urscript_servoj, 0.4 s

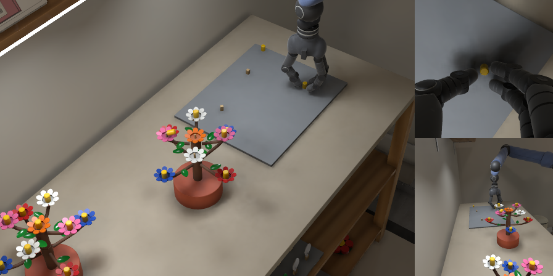R joints 120 58 -130 118 -71 8 -39, 641 -406 37, -2 0 -100, -100 -8 2, 17, tips 0 -21 177, 15 19 178, -15 19 178. Torso joints 551. Base. Camera 306 1153 1390, 27 -65 -71, -93 -36 -3
servoj([2.0928, 1.0061, -2.2747, 2.0537, -1.2374, 0.1410, -0.6791])
rq_move(226)
set_thumb([0.000, -0.021, 0.177])
set_index([0.015, 0.019, 0.178])
set_middle([-0.015, 0.019, 0.178])
set_torso([0.551])
set_base([0.000, 0.000, 0.0000])

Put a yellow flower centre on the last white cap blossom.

servoj([2.0922, 1.0063, -2.2747, 2.0540, -1.2366, 0.1394, -0.6793])
rq_move(243)
set_thumb([0.000, -0.015, 0.177])
set_index([0.015, 0.014, 0.178])
set_middle([-0.015, 0.014, 0.178])
set_base([0.000, 0.000, -0.0001])
